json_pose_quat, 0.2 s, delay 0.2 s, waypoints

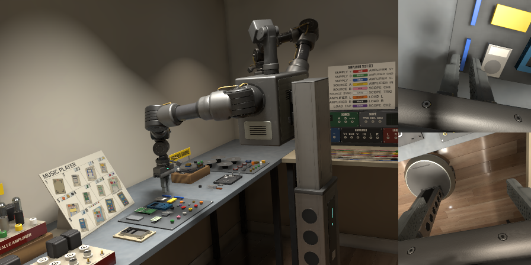R 305 -465 436, 0 0 -100, 0 -100 0, 110. L 577 131 44, 0 0 -100, -3 100 0, 15. Base. Camera -643 1602 623, 55 -82 -16, -83 -55 -9
{"right": {"position": [0.305, -0.465, 0.436], "rotation": [0.000, -1.000, 0.000, 0.000], "gripper": 0.110}, "left": {"position": [0.577, 0.131, 0.044], "rotation": [0.002, 0.016, -1.000, -0.001], "gripper": 0.015}, "base": [0.000, 0.000, 0.000]}

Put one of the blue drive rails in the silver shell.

{"left": {"position": [0.578, 0.132, 0.036], "rotation": [0.000, 0.019, -1.000, 0.000]}}
